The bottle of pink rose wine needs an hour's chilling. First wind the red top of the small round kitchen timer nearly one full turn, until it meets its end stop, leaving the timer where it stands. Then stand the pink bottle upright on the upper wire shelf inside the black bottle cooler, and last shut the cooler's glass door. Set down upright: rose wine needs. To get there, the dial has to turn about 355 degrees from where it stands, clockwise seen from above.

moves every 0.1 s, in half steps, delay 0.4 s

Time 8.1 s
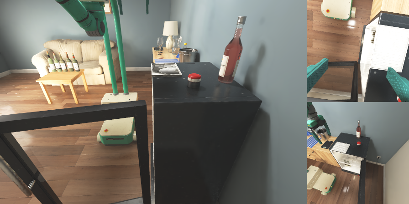C531 R475496473500600500600500503128e391464445

hold
R513510490500496500500
R532526474500490500496
R553542458500484500500
R568552446500478500500e551538485
R576558440500476500500e550532490
R578560440499476498495e553534491
R580562439497476499500e553530495
R579562437497474499500e550514503
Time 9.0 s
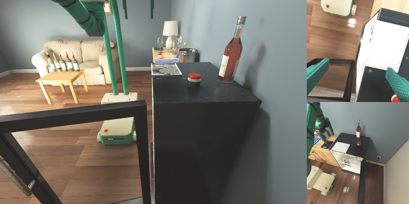C531 R486504465499600501599501515124e400470442

R579560437499474498500e553518504
R579560437498476496495
R579560437498476496500
R579560437497476499500
R579562437497476499500
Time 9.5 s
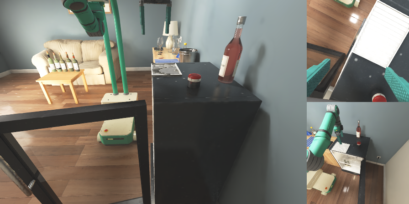C531 R505520450499600501593501536119e412476441

R580560439496474497496
R579560437498474496500
R579560437499476498500
R570554443497478499500
R559544455496482497500
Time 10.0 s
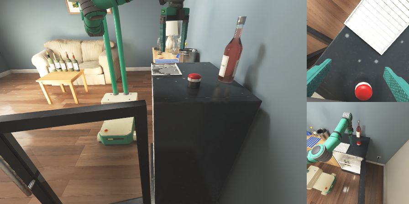C531 R529539431499600501581500559110e436489445

R537528470496490497500
R516508488497496499500
R503500496
R498498501497500499500
R503498501
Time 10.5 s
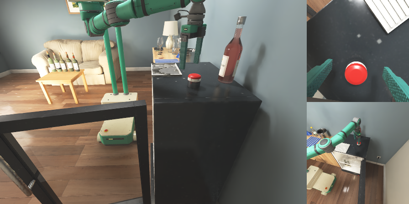C531 R546552418500600501569499572110e459496457

R505498502
hold
hold
hold
hold
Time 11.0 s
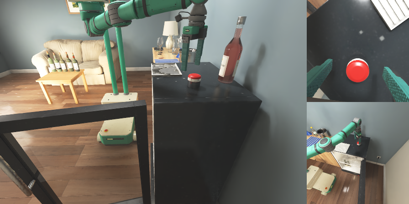C531 R546552417500600500569500573110e459496457

R494500492
R492500488
R493500490
hold
hold
hold
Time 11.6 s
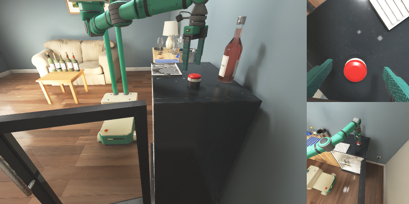C531 R546552417500600500569500573110e459496458

R505512496500500500492
R507526492500500500479
R511540490
R514544487500500500493
R514540487
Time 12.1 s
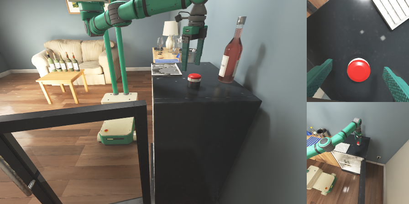C531 R545552416500600500569500573109e459497458

R510532489
R506516493
hold
R499500498
R500500500500500500460
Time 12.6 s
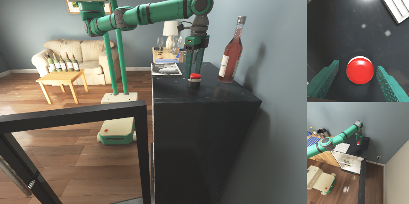C531 R548563413500600501569500573082e467502463

R500500500500500500460
R499500498500500500460
R499498498500500500490
R500506500500500500490
R501520502500500500490
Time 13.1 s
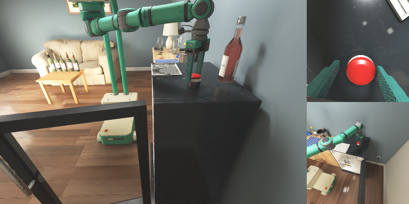C531 R549564412500600500569500573065e468503464

R500526500500524500500
R500528500500568500500
R500528500500598500500
R500526500503608501500
R497524499503610501500
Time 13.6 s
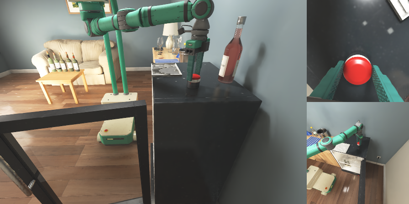C531 R549564412500600500569500573061e467503463

R497524499503610501500
R495524498503610501500
R495524498501610502500
R493522499501610502500
R494522501503610501500
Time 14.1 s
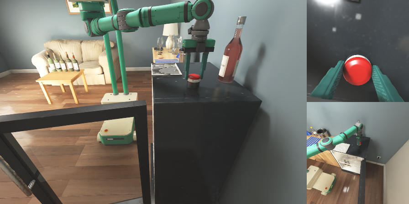C531 R549565412500600500600500496061e467503463

R494522501503610501500
R496522502503610501500
R496520502503610501500
R497520504503610501500
R498520505503608501500
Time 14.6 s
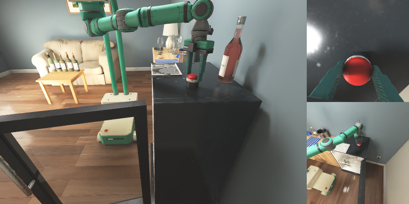C531 R549565412501600499537499407061e466503462

R498520505503608501500
R500520504503610501500
R501520506503610501500
R503520505503608501500
R502520504502608499500
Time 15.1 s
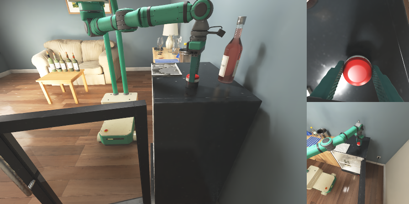C531 R549565411501600499439500421061e466503462

R504520503502610499500
R504520503502610499500
R504520503500608500500
R502518499500608500500
R502518499500610500500
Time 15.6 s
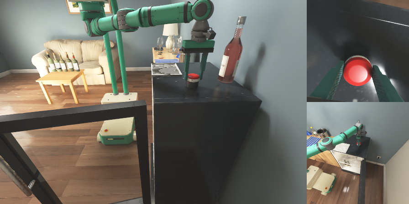C531 R548566412500600500400500502061e467503463

R502518499500610500500
R502514499500584500500
R501504497500540500500
R501498497500512500516
hold
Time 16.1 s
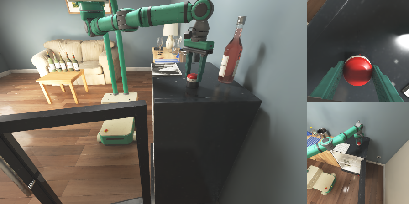C531 R549566412500600500460500592061e467503463

hold
hold
hold
hold
hold
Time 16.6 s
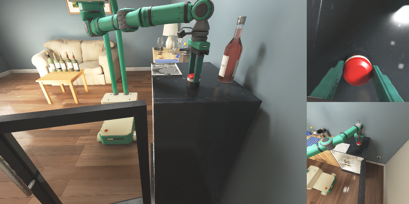C531 R549566412500600500487500599061e467503463

hold
R500498500500492500500
R500494500500476500500
R500492500500452500500
R500496500500426500500
R500498500500410500500
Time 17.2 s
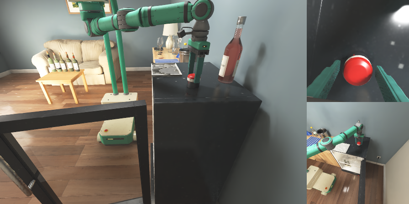C531 R549565412500600500487500599077e467503463

R500500500500404500500
R500500500500420500500
R500500500500452500500
R500500500500480500500
R500500500499494498500
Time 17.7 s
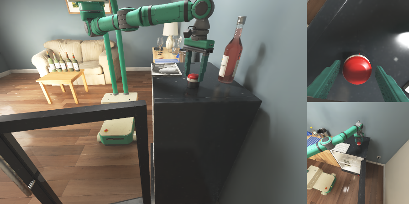C531 R549564412500600500431500572077e468502464

hold
hold
hold
hold
hold
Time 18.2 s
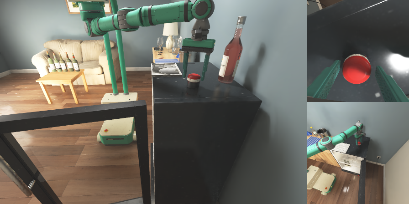C531 R549565412500600500411500546077e466502462

R502498504
R505498506
R504500505
hold
R500500500
hold
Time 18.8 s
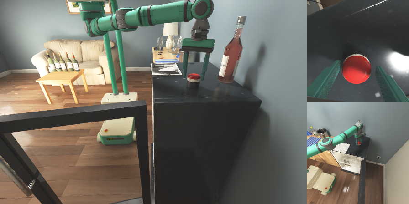C531 R549564413501600500412500547077e467502463

hold
R500500500500500500460
R500500500500500500460
R500500500500500500460
R500500500500500500490
R500504500500500500490
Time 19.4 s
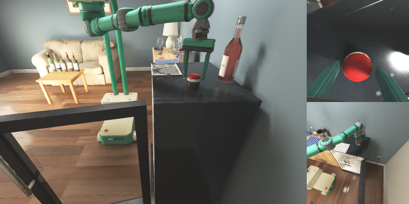C531 R550564413500600500412500547077e467502463

R500518500500500500490
R500526500500510500500
R500528500501536502500
R500528500501556502500
R498526501501560502500
R498524501502552499500
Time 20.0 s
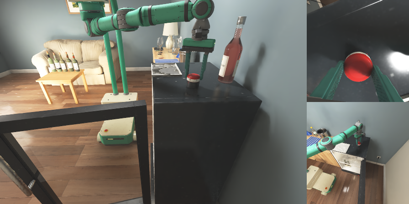C531 R550564413501600500412501548061e467502463

R496524502503536501500
R496524502503522501500
R496524502501516502500
R496524502503516501500
R496524502503516501500
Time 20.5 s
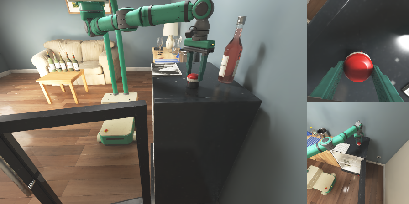C531 R550565413501600499442501582061e467502463

R496524502504516503500
R496524502502514504500
R495524503501514502500
R495524504503512501500
R496522502503512501500
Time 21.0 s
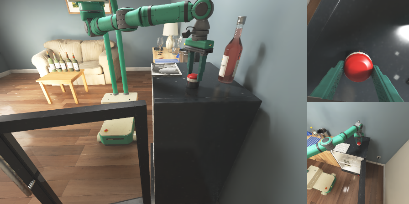C531 R550565413501600500457501590061e467502463

R497522504501512502500
R497522504501516502500
R497522504503520501500
R497522504503522501500
R497522504504522503500
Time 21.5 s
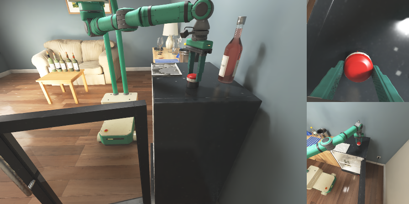C531 R550565413501600499467501594061e466502463

R497522504504518503500
R497522504503510501500
R497522504503506501500
R497522504503506501500
R497522504503506501500
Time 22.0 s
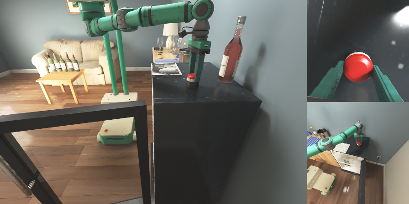C531 R550565413501600499486501599061e467502463

R497522504503506501500
R497522504503506501500
hold
hold
R498524505501502502500
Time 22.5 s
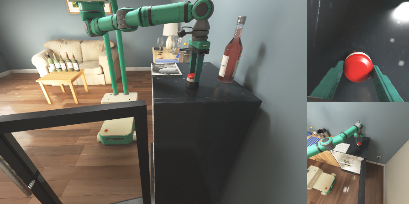C531 R550565413501600499491501600061e467502463

R498526505501504502500
R497526504504510503500
R497526504504514503500
R498524505503510501500
hold
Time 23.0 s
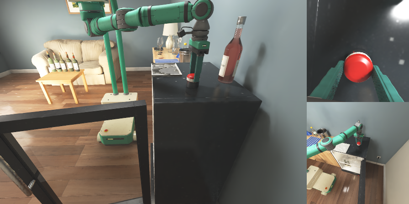C531 R550565413501600499494501600061e466502462

hold
R498524505503510501500
R498524505503518501500
R498524505503520501500
R498524505503518501500
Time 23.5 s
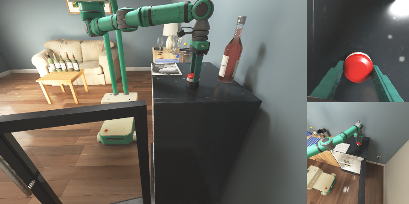C531 R550565413501600499501501600061e467502463

R498524505504516503500
R498524505504514503500
hold
hold
R500512504
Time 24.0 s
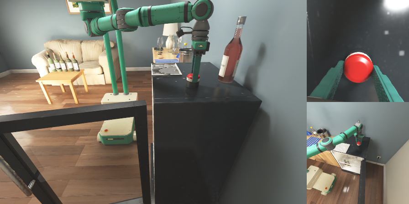C531 R550565412501600499516501599061e466502462

R500502504500502500519
R500500504
hold
hold
R498494501502498499514
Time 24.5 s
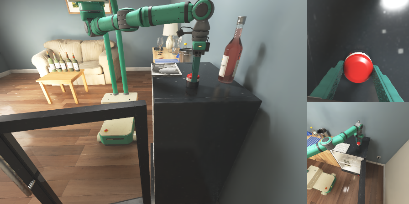C531 R550566413500600499521501598062e467502463

R488472508502488499500
R478448519500474500517e454476464
R478426537496454500500
R484416556493434499505
R497418570490422498500
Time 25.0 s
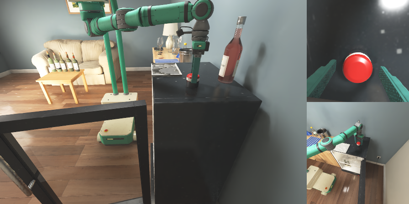C531 R549563414500600500517500599094e464501460

R512432578489416496505
R518438582487412495500
R520442577484414494505
R525448568480416496500
R526458556474416497500
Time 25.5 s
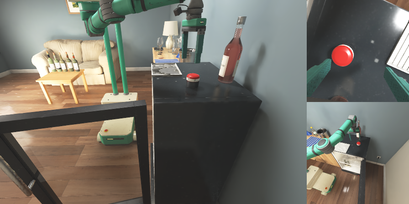C531 R546544428504600494463507593121e451492453

R530468541467418496500
R533478524463422495500e487490495
R538488511455426494500e482498491
R542496500450428492500
R543504489447432490500
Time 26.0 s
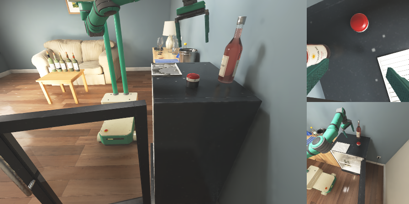C531 R553530446518596481408523532126e446482452

R546510481443434487500
R547514478441436488500
R546514481443438487500
R539512484452446487500
R528510489463460491500
